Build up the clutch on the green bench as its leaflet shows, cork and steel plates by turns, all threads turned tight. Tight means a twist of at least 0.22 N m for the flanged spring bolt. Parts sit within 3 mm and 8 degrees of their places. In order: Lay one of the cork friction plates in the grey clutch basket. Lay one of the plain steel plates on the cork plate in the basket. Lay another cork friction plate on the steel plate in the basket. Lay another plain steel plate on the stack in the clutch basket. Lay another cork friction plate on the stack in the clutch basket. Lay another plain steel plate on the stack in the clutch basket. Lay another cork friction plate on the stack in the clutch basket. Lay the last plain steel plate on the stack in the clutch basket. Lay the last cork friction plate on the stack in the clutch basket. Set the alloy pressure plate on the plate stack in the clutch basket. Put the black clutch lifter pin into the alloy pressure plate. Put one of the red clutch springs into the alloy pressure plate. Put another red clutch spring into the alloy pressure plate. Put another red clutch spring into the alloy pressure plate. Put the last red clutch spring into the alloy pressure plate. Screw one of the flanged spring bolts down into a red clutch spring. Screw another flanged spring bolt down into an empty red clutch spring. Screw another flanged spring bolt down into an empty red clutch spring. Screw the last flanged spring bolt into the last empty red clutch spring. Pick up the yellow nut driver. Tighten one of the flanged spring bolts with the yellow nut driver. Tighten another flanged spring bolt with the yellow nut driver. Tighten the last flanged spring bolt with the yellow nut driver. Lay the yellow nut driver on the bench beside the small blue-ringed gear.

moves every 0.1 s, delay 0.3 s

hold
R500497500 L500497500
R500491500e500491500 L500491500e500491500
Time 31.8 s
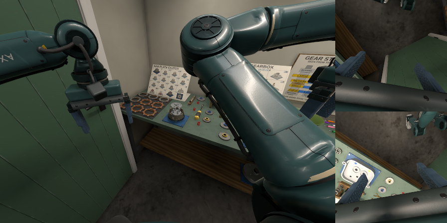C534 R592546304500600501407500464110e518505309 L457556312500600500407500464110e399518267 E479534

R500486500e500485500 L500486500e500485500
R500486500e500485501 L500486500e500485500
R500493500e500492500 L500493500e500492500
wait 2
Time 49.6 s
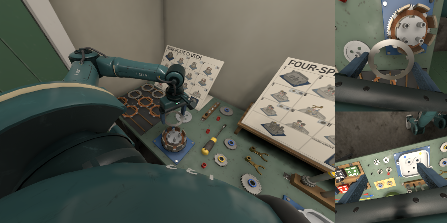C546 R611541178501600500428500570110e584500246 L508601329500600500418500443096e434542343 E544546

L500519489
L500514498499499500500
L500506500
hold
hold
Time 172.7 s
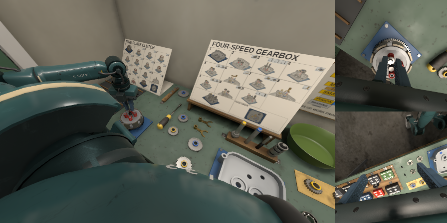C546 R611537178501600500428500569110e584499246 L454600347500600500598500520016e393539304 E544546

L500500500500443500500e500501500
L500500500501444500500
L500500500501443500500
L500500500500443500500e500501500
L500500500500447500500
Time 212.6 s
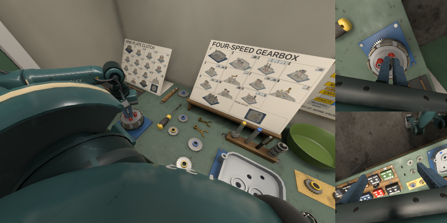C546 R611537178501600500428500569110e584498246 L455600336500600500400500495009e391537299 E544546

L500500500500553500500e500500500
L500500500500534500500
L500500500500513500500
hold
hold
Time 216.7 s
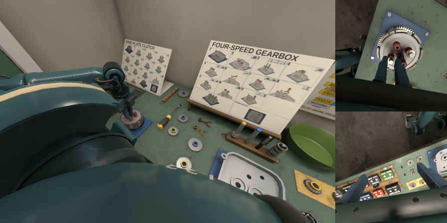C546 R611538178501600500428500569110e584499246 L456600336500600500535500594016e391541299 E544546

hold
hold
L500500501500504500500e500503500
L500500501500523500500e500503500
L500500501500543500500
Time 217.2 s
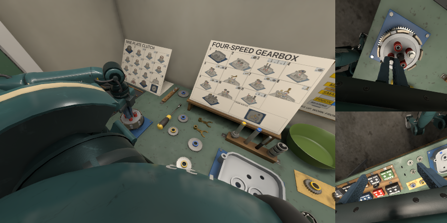C546 R611537178501600500428500569110e584499246 L456600336500600500534500594009e391541299 E544546

L500500501500553500500e501499501
L500500501500555500500
L500500501500556500500
L500500501500556500500e499498500
L500500501500556500500
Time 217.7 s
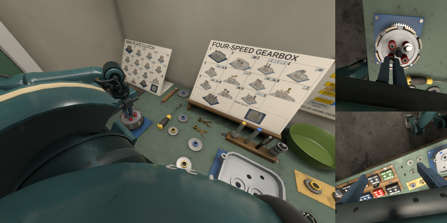C546 R611538178501600500428500569110e584499246 L456600336500600500587500549009e391541299 E544546

L501500501500556500500e499500500
L501500501500556500500
L501500501500556500500e501500501
L501500501500556499500
L501500501500556499500
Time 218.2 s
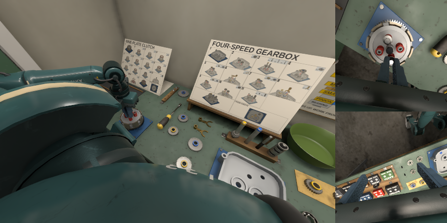C546 R611537178501600500428500569110e584498246 L456599336499600500588500452009e391539300 E544546

L501500501500555499500e500499499
L501500501500555500500
L501500501500556500500e500500500
L501500500500556499500
L501500500500556499500e500500499
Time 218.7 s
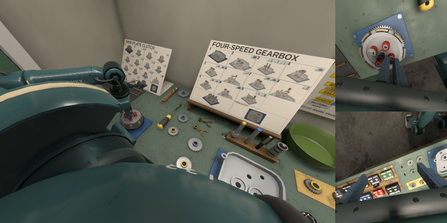C546 R611537178501600500428500569110e584499246 L455600336500600500517500401009e391539300 E544546

L501500500500556500500
L501500500500556500500
L501500500500556500500e500499501
L501500500500556500500
L501500500500555500500e500501501
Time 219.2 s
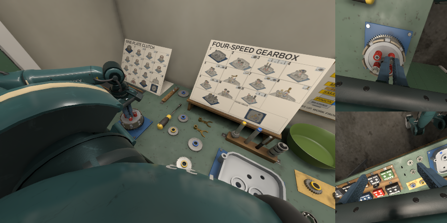C546 R611537178501600500428500569110e584498246 L455600336500600500419500441009e391537299 E544546

L501500500499555500500
L501500500499556500500
L501500500500556500500e499501500
L501500500500552500500
L500500500500533500500
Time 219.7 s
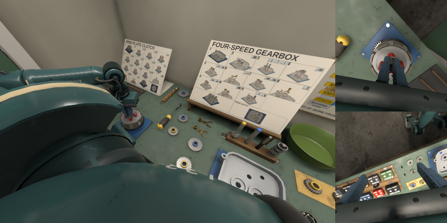C546 R611537178501600500428500569110e584499246 L456600337500600500404500527009e391537300 E544546

L500500500500513500500
hold
hold
L500500500500500500510
L500500500500500500509
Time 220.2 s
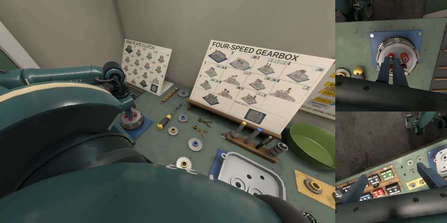C546 R611537178501600500428500569110e584499246 L455600336500600500436500577009e391537300 E544546

hold
hold
L501499502500499500504
L508493509501493499500
L516487519502486498500
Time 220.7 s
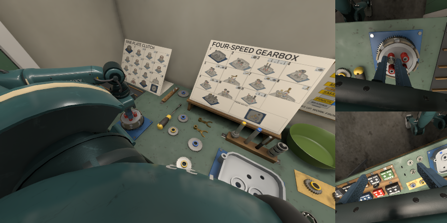C546 R611537178501600500428500569110e584499246 L456600336500600500436500577018e391537300 E544546

L526491532503479497500
L533500542504473497500
L536505546505469497500
L537505546506468497500
L536504547506468498500
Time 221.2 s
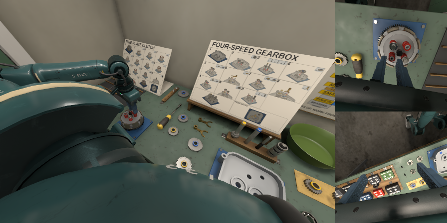C546 R611537178501600500428500569110e584499246 L464597347503600504420500560022e397537313 E544546

L536504547506468499500
L535505547507469499500
L534505546507469500500e544502533
L534505546506470500500e549500531
L533506547506473501500
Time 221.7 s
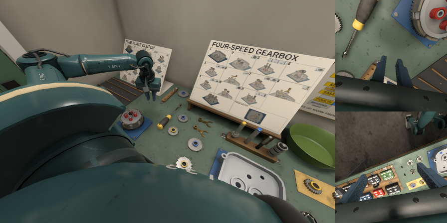C546 R611537178501600500428500569110e584499246 L483599371500599514400500506022e417539333 E544546

L531511547505479501500
L529515547503486501500
L528519547502492501500
L526521545
L521519539
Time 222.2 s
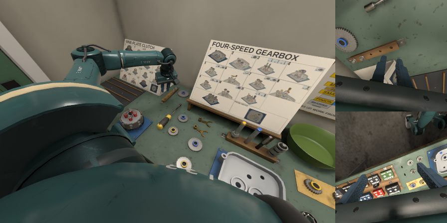C546 R611537178501600500428500569110e584499246 L500603395491597521408500460022e444541346 E544546

L515515530
L508508517
hold
hold
L499500501
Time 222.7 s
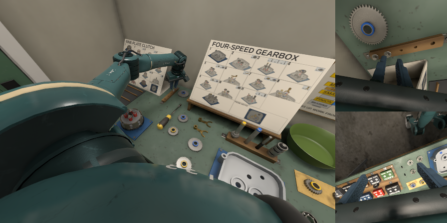C546 R611537178501600500428500569110e584499246 L512612414489597521410500456022e468546348 E544546

hold
hold
L499507500
L499513499
L499514499
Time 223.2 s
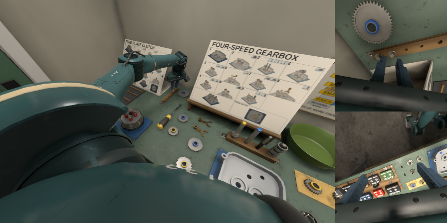C546 R611537178501600500428500569110e584499246 L512612415489597522410500456022e468546348 E544546

L500510500500500500478
L501505500
hold
hold
L499499500
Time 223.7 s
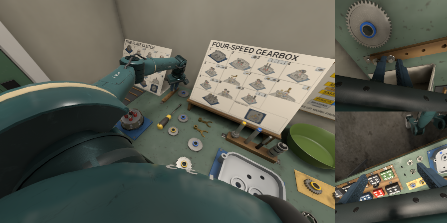C546 R611537178501600500428500569110e584499246 L512617415489597522410500456010e469549348 E544546

L499492500
L499484499
L494478490
L487477478
L480479466
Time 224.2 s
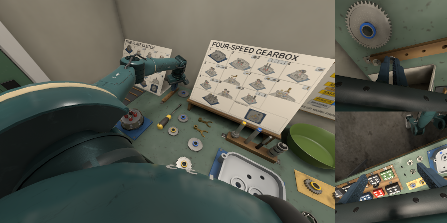C546 R611537178501600500428500569110e584499246 L511615415489597522410500457009e468547348 E544546

L476481458499499500500
L472482455499494500500
L470483455499488500500
L469484456499480500500
L468486457499474500500
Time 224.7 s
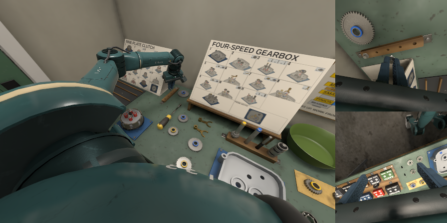C546 R611537178501600500428500569110e584499246 L503604400489597522410500455009e444541346 E544546

L469488459499470500500
L469489461499469501500
L469489461499468501500
L469490460500468500500
L468492458500468500500
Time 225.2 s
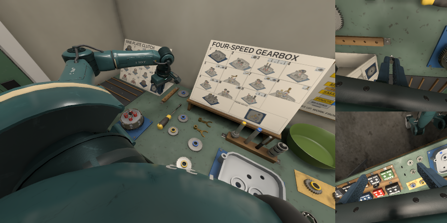C546 R611537178501600500428500569110e584499246 L485596375481597515440500420009e426539339 E544546

L467493457499468500500
L466496456499469500500
L467499457499472500500
L474506465499479500500e476500475
Re500501501 L483510477499486501500e485503482
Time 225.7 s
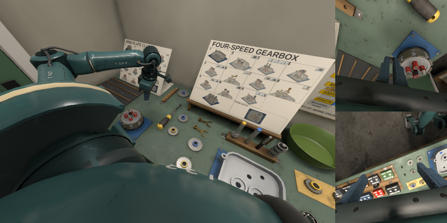C546 R611537178501600500428500569110e584499246 L470592356476597504487501401009e410538328 E544546

L492508489499492501500
L498503497500497500500
hold
hold
L499501501500500497500
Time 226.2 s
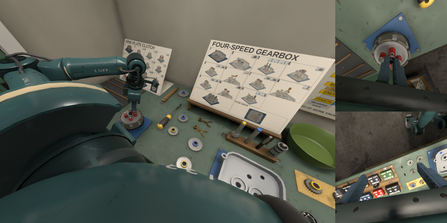C546 R611537178501600500428500569110e584499246 L460595343476597496516500401009e403538320 E544546

L499502501500500494500
L499502500501500493500
L500503499501500493500
L499504500501500493500
L499505500500501494500
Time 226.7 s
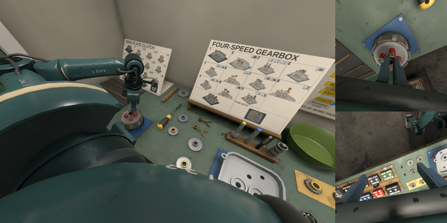C546 R611537178501600500428500569110e584499246 L460596343482598497516500401009e400538317 E544546

L500507500
L500508500
L500506500
L500502500
hold
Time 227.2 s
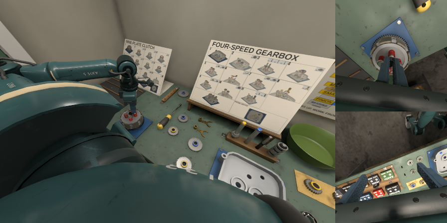C546 R611537178501600500428500569110e584499246 L460598343490599497515499401009e398538313 E544546

hold
L500501500500500500510
L500501500500500500508
hold
hold
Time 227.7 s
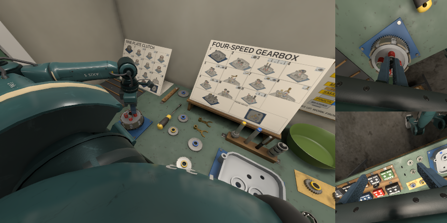C546 R611537178501600500428500569110e584499246 L460599343490599497515499401011e397538313 E544546

L500500500501499497500
L500499500502499492500
L500499500503488491500
L500499500503468495500
L500500500501452498500e499503495
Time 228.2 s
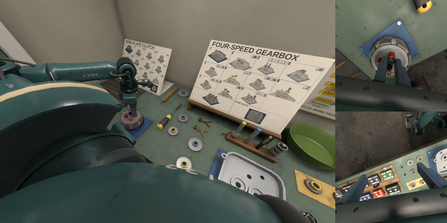C546 R611537178501600500428500569110e584499246 L460599343495600499516499401017e396538310 E544546

L500500500500447500500
L500500500500446500500
L500500500500446500500e501501500
L500500500500446500500
L500500501500446500500
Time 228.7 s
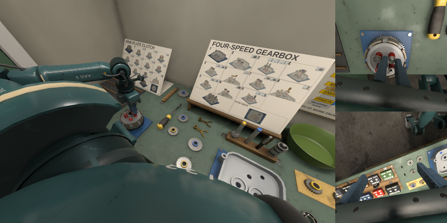C546 R611537178501600500428500569110e584499246 L460599343500600500586500450017e394539307 E544546

L500500500500446500500e501502500
L500500500500445500500
L500500500500445500500
L500500500500446500500e499501499
L500500500500446500500
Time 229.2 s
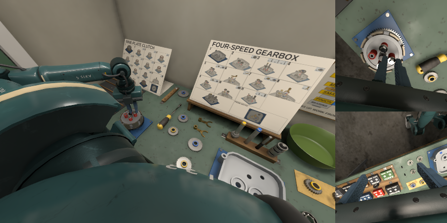C546 R611537178501600500428500569110e584499246 L460599343500600500594500535017e394540307 E544546

L500500500500446500500
L500500500500446500500e500501500
L500500500500446500500
L500500500500457500500
L500500500500478500500
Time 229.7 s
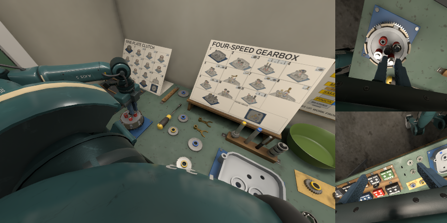C546 R611537178501600500428500569110e584499246 L460599343500600500523500597017e394539307 E544546

hold
hold
L501500500
L502500500500500500483
hold
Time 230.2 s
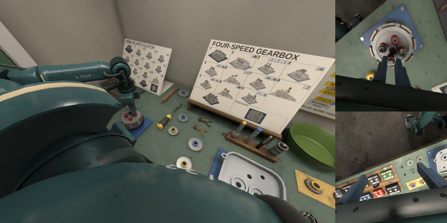C546 R611537178501600500428500569110e584498246 L460599343500600500484500599017e394539307 E544546

hold
hold
L500500500500504500500
L500500500500523500500e501503500
L500500500500544500500
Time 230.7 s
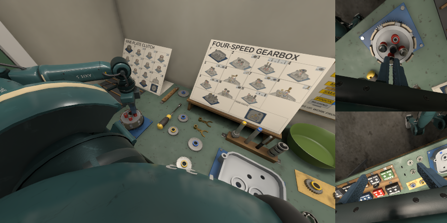C546 R611537178501600500428500569110e584498246 L460599343500600500484500599009e394539307 E544546

L500500500500555500500
L500500501500556500500e501499500
L500500501500556500500
L500500501500557500500
L500500501500557500500e502502501
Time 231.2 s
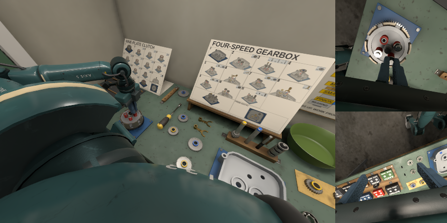C546 R611537178501600500428500569110e584499246 L460599343500600500554500584009e394539307 E544546

L500500501500557500500
L501500501500557500500
L501500501500557500500
L501500501500557500500e500500500
L501500501500557499500
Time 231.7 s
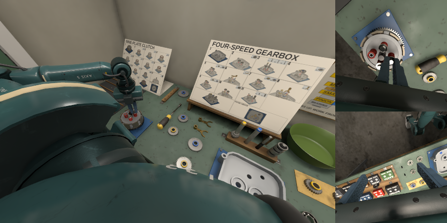C546 R611537178501600500428500569110e584499246 L460599343500600500600500497009e394539308 E544546

L501500501500557499500
L501500501500557499500e501501499
L501500501500557499500
L501500501500557499500
L501500501500557500500e500499499
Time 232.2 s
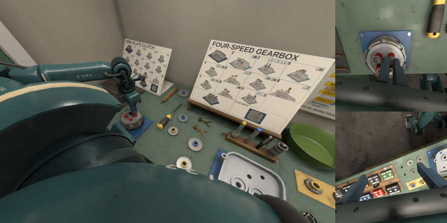C546 R611537178501600500428500569110e584499246 L460599343500600500549500413009e394539308 E544546

L501500500500557500500
L501500500500557499500
L501500500500557499500e500500501
L501500500500557500500
L501500500500557500500
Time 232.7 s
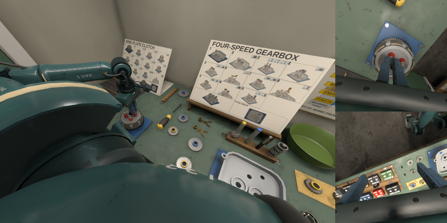C546 R611537178501600500428500569110e584499246 L460599343500600500451500413009e394538307 E544546

L501500500500557500500e500500501
L501500500500557500500
L501500500499557500500
Re501500500 L501500500499557500500e500501500
L501500500500557500500
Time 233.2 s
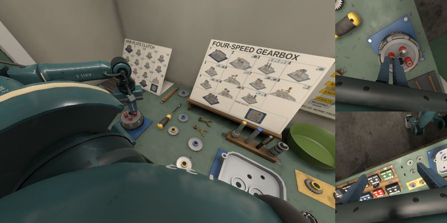C546 R611537178501600500428500569110e584498246 L460599343500600501400500497009e394537307 E544546

L501500500500553499500
L501500500500534500500
L500500500500513500500
hold
hold
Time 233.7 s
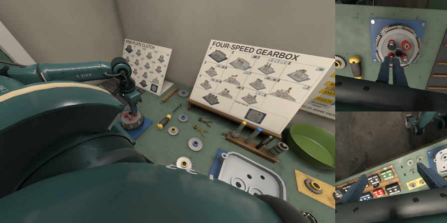C546 R611537178501600500428500569110e584499246 L460599343500600500436500577009e395537308 E544546

L501500500500500500510
L501500500500500500507
L500500500
hold
L499500500500496500500
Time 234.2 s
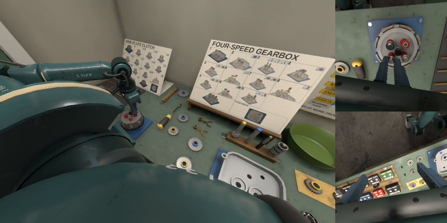C546 R611537178501600500428500569110e584499246 L460599343500600500438500578016e395537308 E544546

L500500500500477500500e499503500
L500500500500456500500
L500500500500446500500
L500500500500444500500e499501500
L500500500500443500500
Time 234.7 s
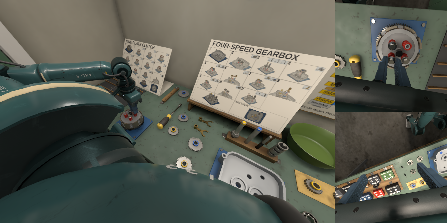C546 R611537178501600500428500569110e584499246 L460599343500600500416500555016e394537308 E544546

L500500500500443500500
Re501500500 L500500500500443500500e500502499
Re498496500 L500500500500443500500
L500500501501443500500
L500500500501443500500e500500500
